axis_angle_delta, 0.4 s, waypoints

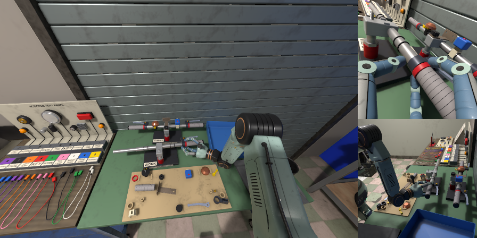R 544 152 114, 52 85 -11, 83 -53 -16, 37, tips 0 -30 144, 22 17 147, -21 7 143. Base. Camera 58 207 740, 77 -2 -64, -3 -100 0

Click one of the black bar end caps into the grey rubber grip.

position: -0.2 -0.4 0.3; rotation: -0.10 0.99 0.06 9.0; gripper: 3.6; thumb: 0.0 0.2 0.0; index: 0.0 0.1 0.0; middle: -0.1 0.0 0.0
base: 0.0 0.0 0.0
